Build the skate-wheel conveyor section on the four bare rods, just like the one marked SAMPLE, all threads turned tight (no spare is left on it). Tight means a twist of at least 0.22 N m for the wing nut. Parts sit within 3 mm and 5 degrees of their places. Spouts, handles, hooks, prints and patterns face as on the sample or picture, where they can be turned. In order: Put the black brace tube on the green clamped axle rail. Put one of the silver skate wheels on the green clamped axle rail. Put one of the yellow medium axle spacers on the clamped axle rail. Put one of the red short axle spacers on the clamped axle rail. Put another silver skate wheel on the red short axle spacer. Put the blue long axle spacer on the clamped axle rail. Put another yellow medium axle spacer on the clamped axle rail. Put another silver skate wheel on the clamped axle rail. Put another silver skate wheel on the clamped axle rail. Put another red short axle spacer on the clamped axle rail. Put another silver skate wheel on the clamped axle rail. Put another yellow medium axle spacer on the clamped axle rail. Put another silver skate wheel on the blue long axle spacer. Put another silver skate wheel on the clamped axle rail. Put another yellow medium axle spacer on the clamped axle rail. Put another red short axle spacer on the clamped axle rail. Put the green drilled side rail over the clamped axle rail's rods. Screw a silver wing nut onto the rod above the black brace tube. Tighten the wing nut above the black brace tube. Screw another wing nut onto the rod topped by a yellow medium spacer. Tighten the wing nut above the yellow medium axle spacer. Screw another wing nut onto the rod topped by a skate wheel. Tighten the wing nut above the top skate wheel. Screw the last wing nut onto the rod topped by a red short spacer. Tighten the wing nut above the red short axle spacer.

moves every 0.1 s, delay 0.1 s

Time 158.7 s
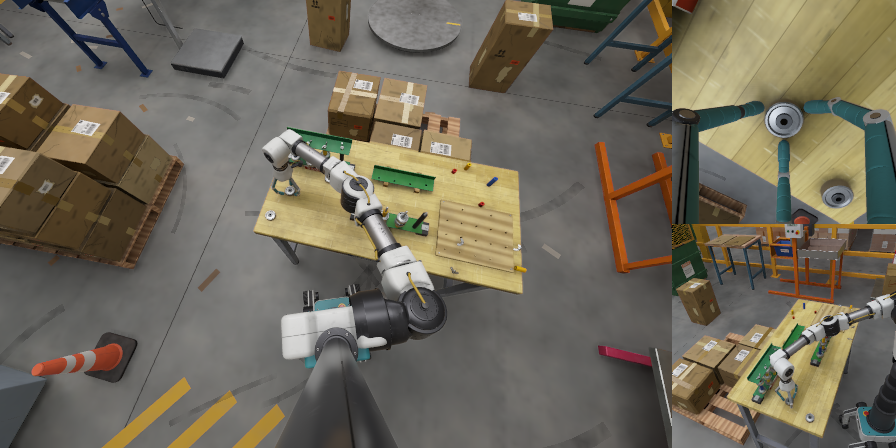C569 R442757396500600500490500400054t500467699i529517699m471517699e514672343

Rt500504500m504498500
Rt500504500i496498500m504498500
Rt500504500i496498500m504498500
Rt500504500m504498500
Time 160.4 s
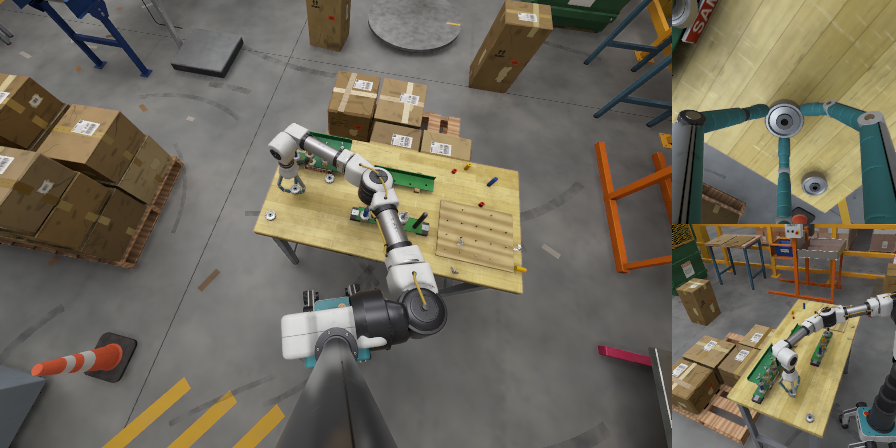C569 R452746391500600501490501400042t500473699i524514699m477514699e528668348

R559467472
R559467473
R559467473
R559467473
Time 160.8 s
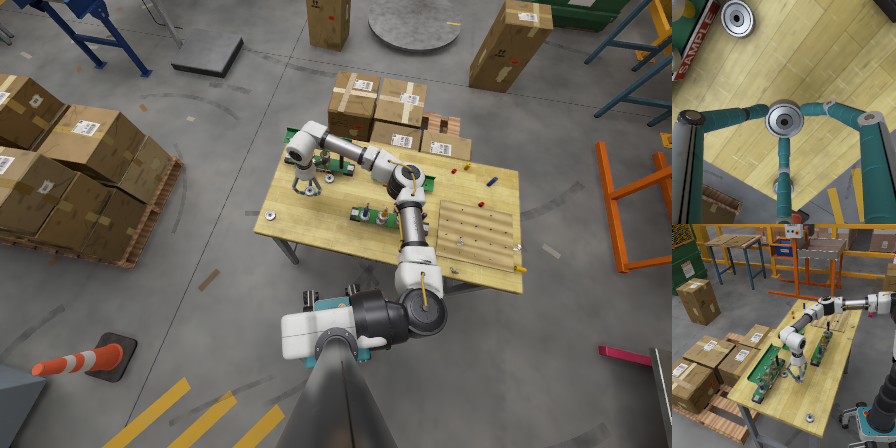C569 R468737384500600501490501400042t500473699i524514699m477514699e551665350

R559467473
R559467473
R559467473
R558467473
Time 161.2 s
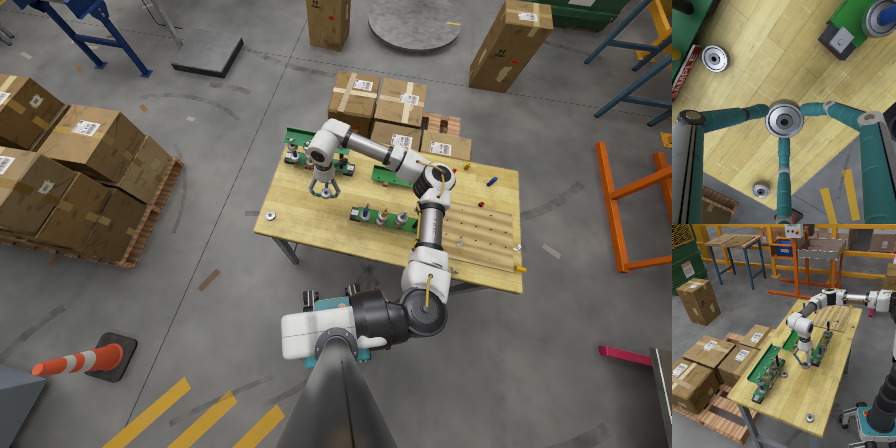C569 R489726375499600501490501400042t500473699i524514699m477514699e570661347

R558467473
R558467473
R558467473
R557471473
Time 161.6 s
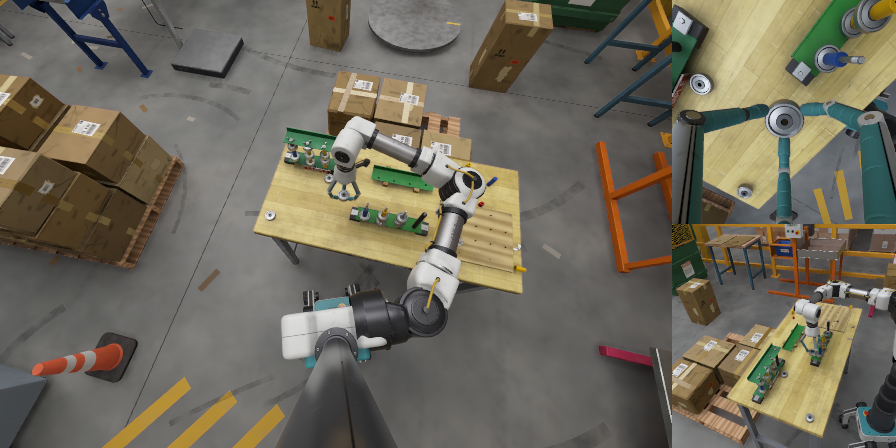C569 R507716367499600501490500400042t500473699i524514699m477514699e588657340

R555476474
R547484478
R537491482
R524496488
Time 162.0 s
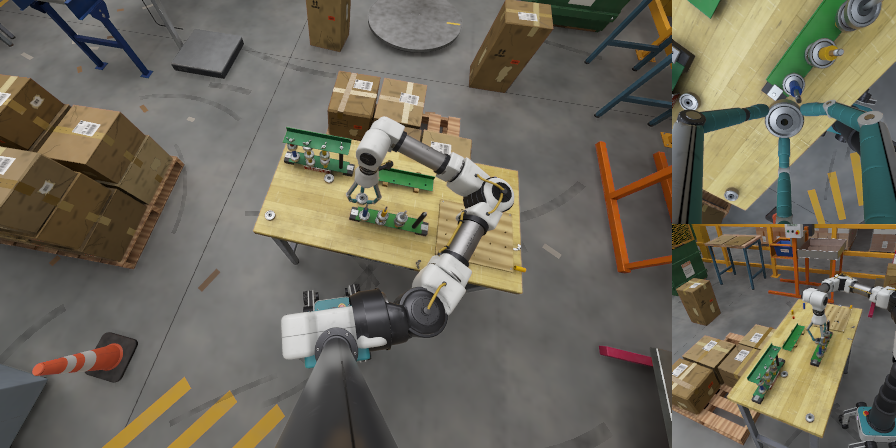C569 R523709360499600500490500400042t500473699i524514699m477514699e603654330

hold
hold
R500499498
hold
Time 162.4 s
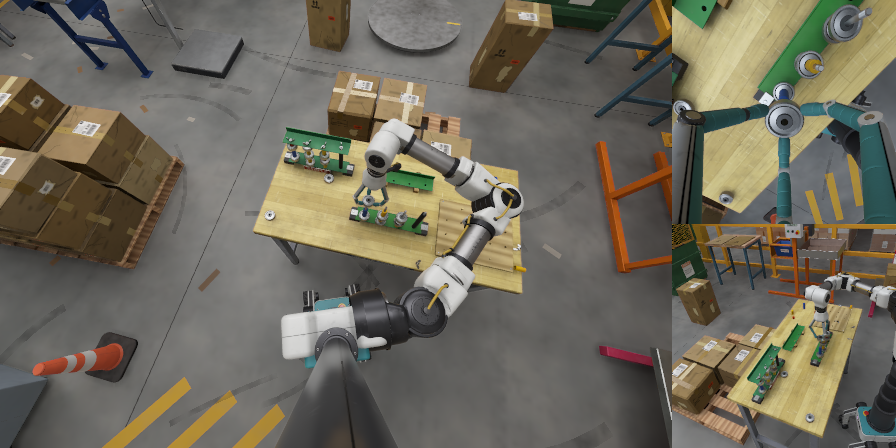C569 R528709358500600500490500400042t500473699i524514699m477514699e608654326

hold
R499503499
R498506500
R498509500
R498511499
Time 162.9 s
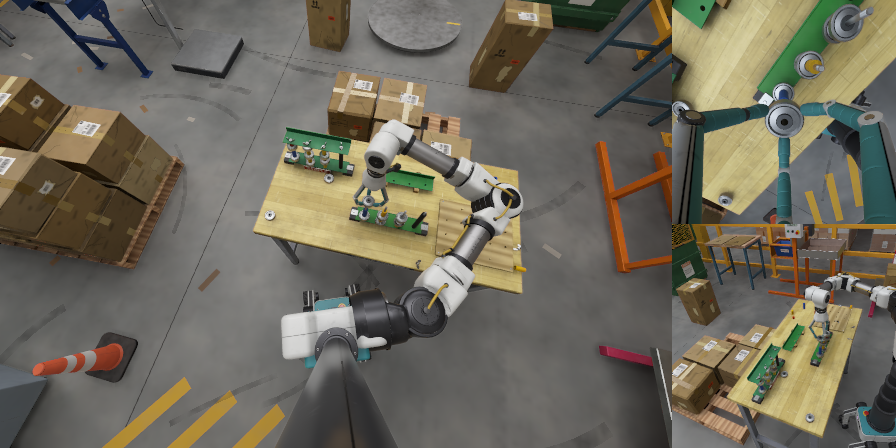C569 R528710358500600500490500400042t500473699i524514699m477514699e608654326

R499517499
R499523498501500500500
R499529499
R499531499
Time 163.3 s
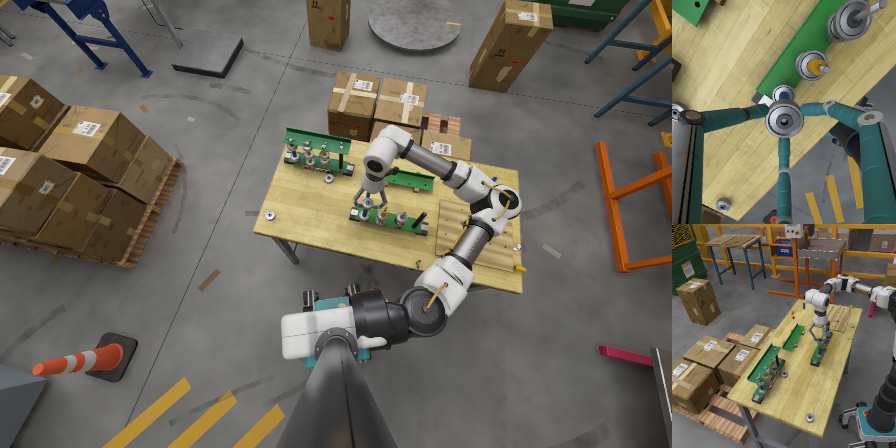C569 R528716358500600500490500400042t500473699i524514699m477514699e608656326

R499527499
R499521499
R499512499
hold
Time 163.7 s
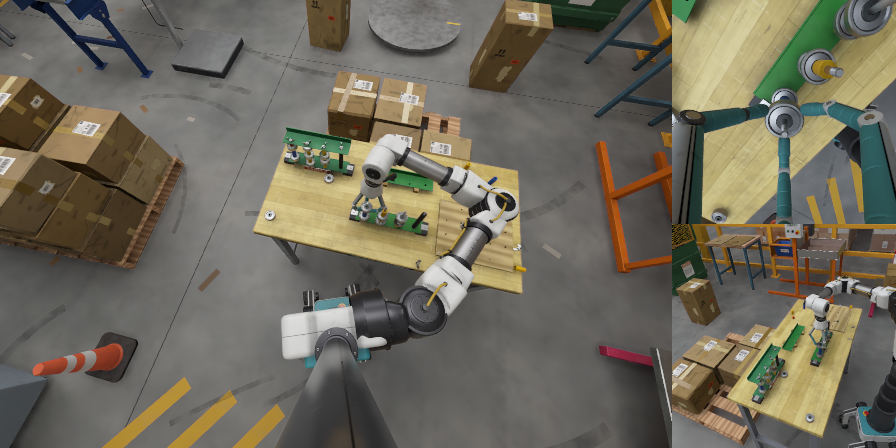C569 R528724358500600500490500400042t500473699i524514699m477514699e609660325

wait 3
R499499498t500506499i491495498m508495498
Rt500501500i500500501m500500501e503496498
Rt500499500i501500500m499500500
Rt500499500i501501500m499501500
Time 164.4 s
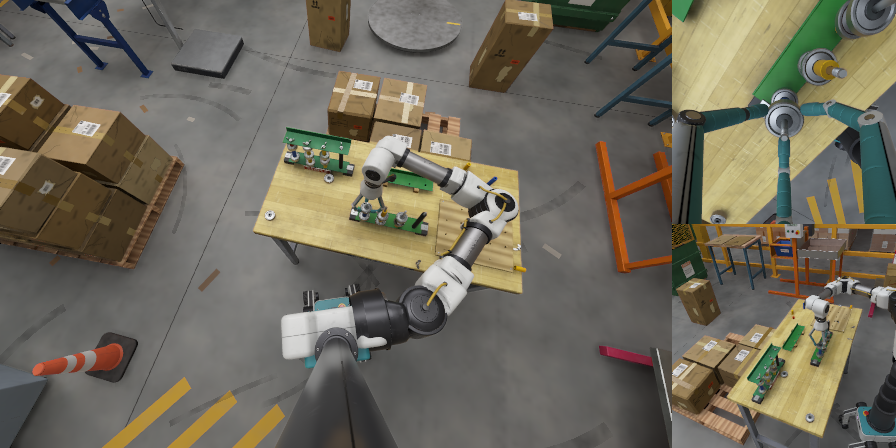C569 R528725358500600500490500400043t500472699i525515699m476514700e609660325

Rt500498499i501501499m499501499
Rt500498500i502501500m498501500
Rt500492500i506503500m493504500
Rt500493501
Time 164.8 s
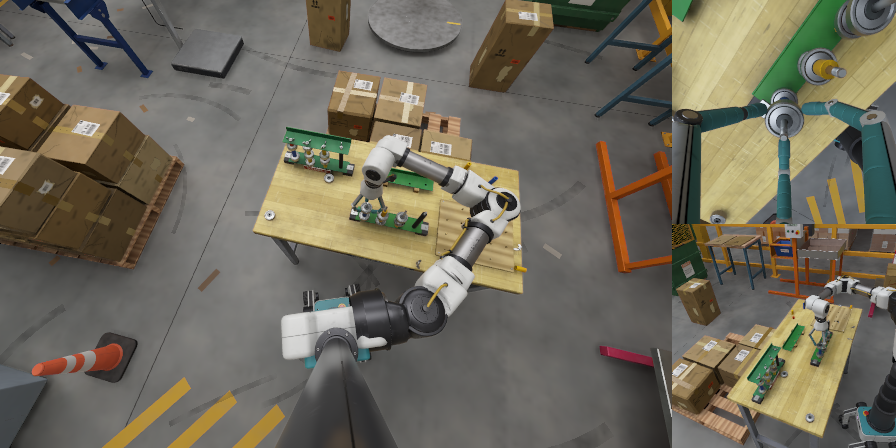C569 R528725358500600500490500400048t500470699i527516699m474515699e609659324

hold
hold
R499495499
R499489499
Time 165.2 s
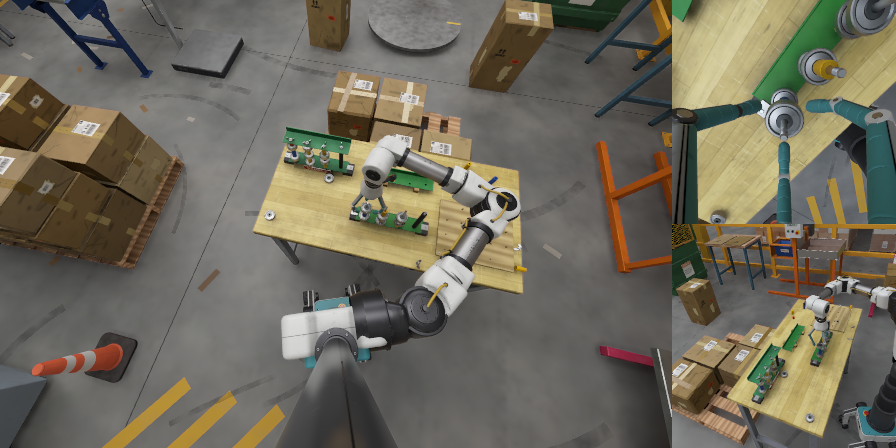C569 R528725358500600500490500400061t500463699i532518699m468519699e609659324

R495478499
R488467499
R474465500
R458471501
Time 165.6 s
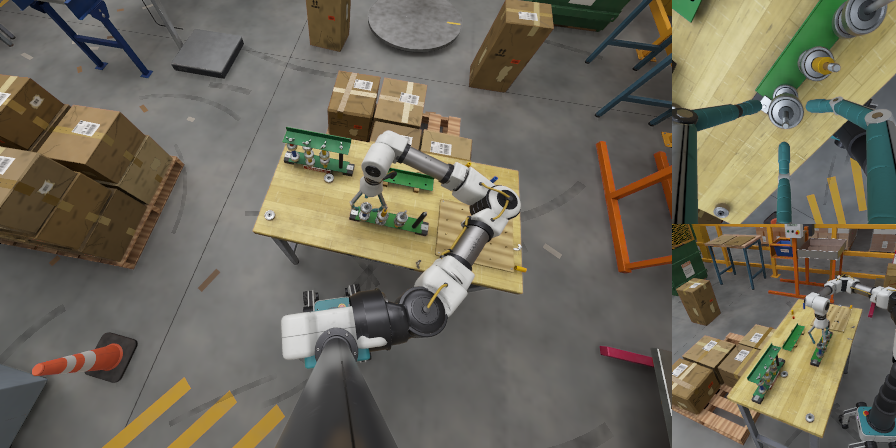C569 R526718358500600501490501400061t500463699i532518699m468519699e608657325

R444485502
R436502502
R433514502
R433522501
